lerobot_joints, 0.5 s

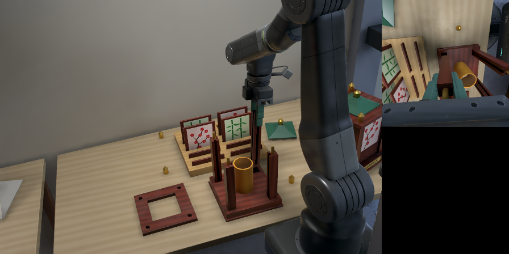R joints -8 22 98 7 65 98, 442 12 216, -10 10 -99, -99 5 11, 24. Torso joints 450. Camera -479 452 899, 80 -20 -56, -31 -95 -10
{"j1.pos": -7.6, "j2.pos": 22.1, "j3.pos": 97.8, "j4.pos": 7.3, "j5.pos": 65.2, "j6.pos": 97.7, "grip.pos": 22, "t1.pos": 449.9}

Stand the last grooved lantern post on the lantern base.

{"j1.pos": -7.4, "j2.pos": 25.0, "j3.pos": 99.5, "j4.pos": 7.6, "j5.pos": 60.6, "j6.pos": 96.8, "grip.pos": 0, "t1.pos": 450.0}
